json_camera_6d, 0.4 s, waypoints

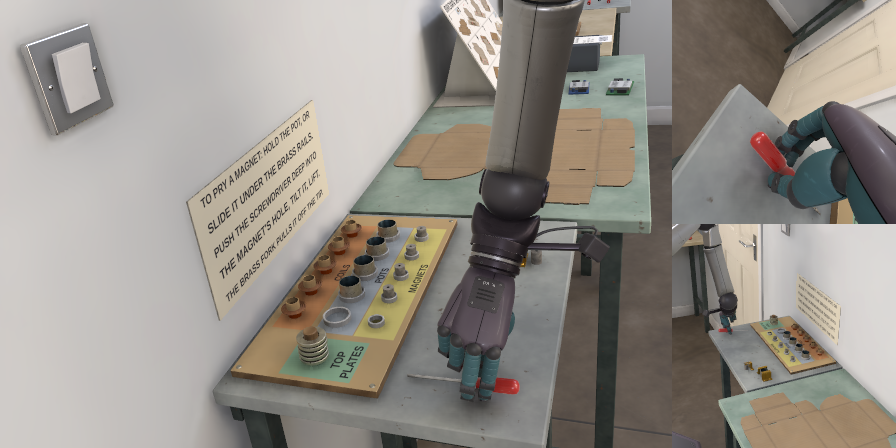R 172 191 801, -4 86 52, -39 46 -79, 9, tips 14 35 125, 24 58 125, 6 60 124, -10 43 56, -22 41 51. Base. Camera 554, -15 -88 -44
{"arm": {"position": [0.172, 0.191, 0.801], "rotation": [0.919, 0.231, -0.319, -0.393, 0.464, -0.794], "gripper": 0.009, "thumb": [0.014, 0.035, 0.125], "index": [0.024, 0.058, 0.125], "middle": [0.006, 0.060, 0.124], "ring": [-0.010, 0.043, 0.056], "little": [-0.022, 0.041, 0.051]}, "base": [0.000, 0.000, 0.000]}

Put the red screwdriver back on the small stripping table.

{"arm": {"position": [0.172, 0.190, 0.804], "rotation": [0.919, 0.185, -0.349, -0.395, 0.464, -0.793], "gripper": 0.000, "thumb": [0.015, 0.043, 0.123], "index": [0.022, 0.054, 0.123], "middle": [0.006, 0.058, 0.124], "ring": [-0.010, 0.043, 0.057], "little": [-0.021, 0.041, 0.052]}, "base": [0.000, 0.000, 0.000]}
